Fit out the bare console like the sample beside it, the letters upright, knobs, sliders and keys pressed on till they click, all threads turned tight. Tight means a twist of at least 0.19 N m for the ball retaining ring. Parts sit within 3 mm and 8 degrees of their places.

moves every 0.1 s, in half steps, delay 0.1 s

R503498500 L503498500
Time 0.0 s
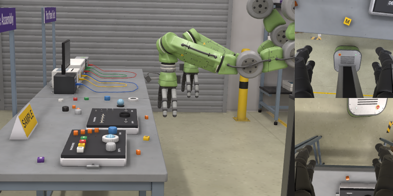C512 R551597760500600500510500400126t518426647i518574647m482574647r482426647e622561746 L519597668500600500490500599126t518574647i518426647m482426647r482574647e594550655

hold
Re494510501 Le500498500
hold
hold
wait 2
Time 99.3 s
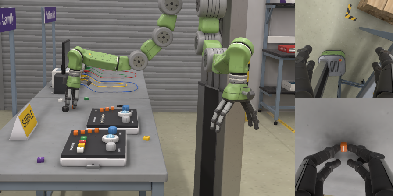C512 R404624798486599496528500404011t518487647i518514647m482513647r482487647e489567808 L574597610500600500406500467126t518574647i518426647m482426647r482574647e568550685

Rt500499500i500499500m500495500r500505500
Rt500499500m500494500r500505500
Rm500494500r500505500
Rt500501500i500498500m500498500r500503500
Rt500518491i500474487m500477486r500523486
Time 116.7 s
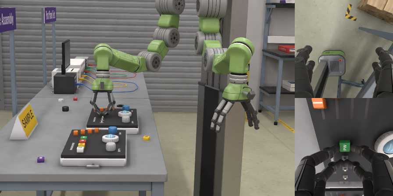C512 R452613717500599486600500504021t519484645i518521645m482507645r482492645e502565783 L574597610499600501406500467126t518574647i518426647m482426647r482574647e568550685

R501476506t500488502i500511501m500518501r500482501
R494470523i500508501m500516501
R484470550t500497501i500502501m500510501r500490501
R470476582i500498501
R460484609500498500500i500496500
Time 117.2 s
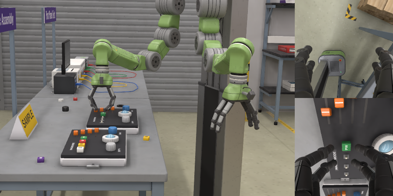C512 R449607724500599486600500504041t519473646i518530646m482525646r482475646e502565787 L574598610499600501406500467126t518574647i518426647m482426647r482574647e568550686

R453492626i500497500
R452494631501496498500
R452498631
R453500629
R452500631502498501500
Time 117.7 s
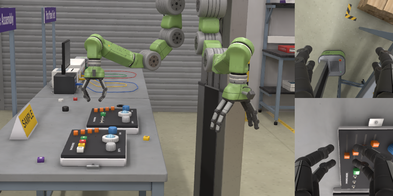C512 R437605755501599485600500506038t519473646i518527647m482526646r482473646e502565799 L574597610499600501406500467126t518574647i518426647m482426647r482574647e568550685

R451500630502496501500
R452500631
R451500632502498501500e474478533 Le500502500
R452500631502498501500
R451500632502496501500
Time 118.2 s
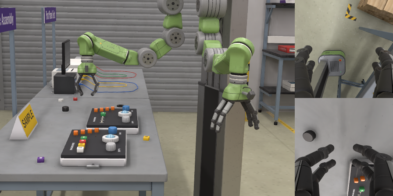C512 R424605788501599485600500508038t519473646i518527647m482526646r482473646e497561808 L574597610500600501406500467126t518574647i518426647m482426647r482574647e568550685

R452502631
R452500631503498500500
R451502630503498500500
R451506630502498501500
R455516620
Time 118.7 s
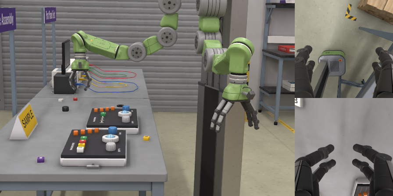C512 R412606822502599485599499511038t519473646i518527647m482526646r482473646e484555820 L574597610499600501406500467126t518574647i518426647m482426647r482574647e568550685

R463526606502498501500
R470536582
R480542555502498501500
R489540532
R495532514
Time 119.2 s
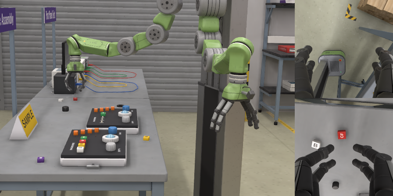C512 R404614843503599485599499513038t519473646i518527647m482526646r482473646e475551829 L574597611500600500406500467126t518574647i518426647m482426647r482574647e568550685

R499520504
R502508501500500503500
hold
hold
hold
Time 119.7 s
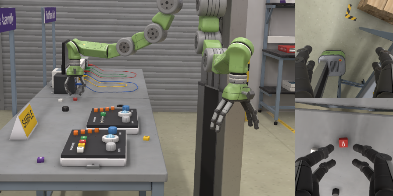C512 R403618845502599486599500513038t519473646i518527647m482526646r482473646e475552829 L574597611500600500406500467126t518574647i518426647m482426647r482574647e568550685

R501512498502498501500t500504500i500495500m500496500r500505500
R501526498502496501500
R501530498t500504500i500495500m500495500r500505500
R500520500500498500500t500504500i500495500m500496500r500505500
R503514500t500504500i500495500m500496500r500505500
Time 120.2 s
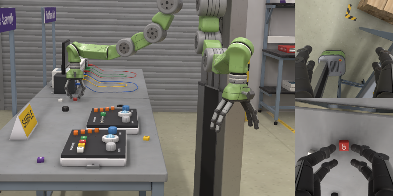C512 R403624844502599486599500515027t519478646i518521647m482521646r482479646e474552829 L574597610500600500406500467126t518574647i518426647m482426647r482574647e568550685

Rt500504500i500495500m500496500r500505500
Rt500504500i500495500m500496500r500505500
R502500501t500504500i500495500m500496500r500505500
Rt500499500i500500499m500496500r500505500
Ri500500499m500496500r500505500
